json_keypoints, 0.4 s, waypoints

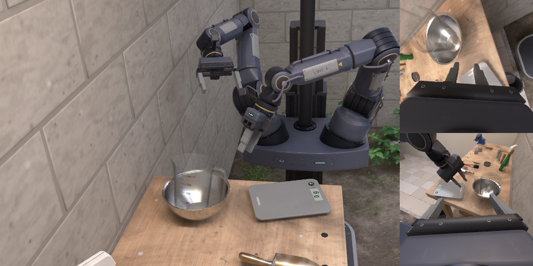R 287 -262 278, 83 34 -45, 43 -89 13, 110. L 466 -164 162, 30 -42 -86, -78 41 -47, 35. Camera 1639 22 866, -85 -23 -48, -22 97 -9
{"right": {"points": [187.2, -302.4, 332.1, 258.9, -204.0, 270.4, 314.6, -320.3, 286.6]}, "left": {"points": [429.8, -114.1, 265.2, 444.1, -153.2, 149.4, 487.1, -175.6, 175.2]}}

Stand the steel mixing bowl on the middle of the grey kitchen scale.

{"right": {"points": [187.3, -303.1, 331.8, 258.9, -204.6, 270.2, 314.8, -320.8, 286.5]}, "left": {"points": [454.6, -174.6, 246.5, 476.7, -196.8, 127.7, 510.3, -228.6, 151.3]}}
